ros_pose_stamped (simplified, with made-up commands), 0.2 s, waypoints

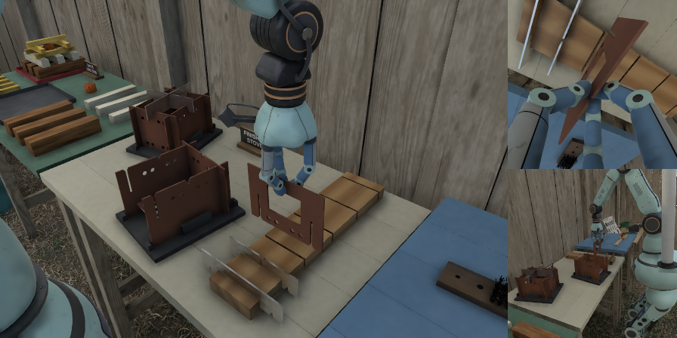R 392 -127 167, 0 0 -100, 100 -5 0, 0, tips 0 -9 147, 5 4 145, -5 4 146. Base. Camera -39 -446 543, 63 56 -54, 65 -76 -3
pose: {position: {x: 0.3924, y: -0.1270, z: 0.1669}, orientation: {x: 0.724, y: 0.690, z: -0.001, w: 0.002}}
gripper: {position: 0.0000}
thumb: {thumb_x: 0.0000, thumb_y: -0.0093, thumb_z: 0.1467}
index: {index_x: 0.0053, index_y: 0.0042, index_z: 0.1454}
middle: {middle_x: -0.0053, middle_y: 0.0043, middle_z: 0.1458}
base: {forward: 0.0000, left: 0.0000, turn_left: 0.000}

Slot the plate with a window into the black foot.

pose: {position: {x: 0.3877, y: -0.1158, z: 0.2150}, orientation: {x: 0.730, y: 0.683, z: -0.003, w: -0.002}}
gripper: {position: 0.0052}
thumb: {thumb_x: 0.0000, thumb_y: 0.0066, thumb_z: 0.1379}
index: {index_x: -0.0108, index_y: -0.0061, index_z: 0.1341}
middle: {middle_x: 0.0113, middle_y: -0.0065, middle_z: 0.1329}
